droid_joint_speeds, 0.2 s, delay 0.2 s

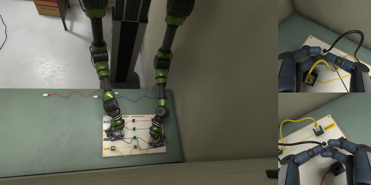R joints -12 7 82 28 -36 95, 672 -116 55, 64 -21 -74, -38 -92 -7, 0, tips 0 -10 130, 12 15 131, -12 -2 127. L joints -3 15 70 46 -33 71, 733 177 53, 70 21 -68, 37 -92 10, 1, tips 0 10 129, 12 -15 132, -12 -1 127. Torso joints 680. Base. Camera 844 -161 1162, -40 20 -89, 8 98 18

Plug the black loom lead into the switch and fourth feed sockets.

[-0.01, 0.01, -0.05, 0.02, 0.04, -0.03, 1.00, 0.000, 0.000, 0.000, 0.000, 0.000, 0.000, 0.000, 0.000, 0.000, 0.00, 0.00, -0.05, 0.05, 0.03, -0.05, 1.00, 0.000, 0.000, 0.000, 0.000, 0.000, 0.000, 0.000, 0.000, 0.000, 0.000, 0.000, 0.000, 0.00]
